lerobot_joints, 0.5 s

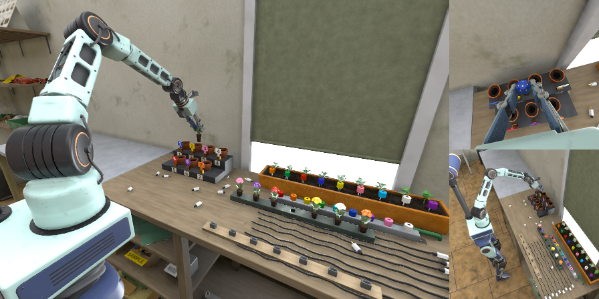R joints -41 43 -36 86 31 23 -5, 729 165 239, 60 0 -80, 0 -100 0, 32. Torso joints 442. Base. Camera -149 -494 516, 82 46 -35, 49 -87 -1
{"j1.pos": -41.1, "j2.pos": 42.8, "j3.pos": -36.3, "j4.pos": 86.5, "j5.pos": 31.2, "j6.pos": 23.2, "j7.pos": -4.9, "grip.pos": 23, "t1.pos": 442.0, "forward.pos": 0.0, "left.pos": 0.0, "turn_left.pos": 0.0}

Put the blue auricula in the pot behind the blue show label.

{"j1.pos": -46.8, "j2.pos": 56.9, "j3.pos": -41.9, "j4.pos": 64.4, "j5.pos": 29.1, "j6.pos": 34.1, "j7.pos": 11.6, "grip.pos": 22, "t1.pos": 442.0, "forward.pos": 0.0, "left.pos": 0.1, "turn_left.pos": 0.0}
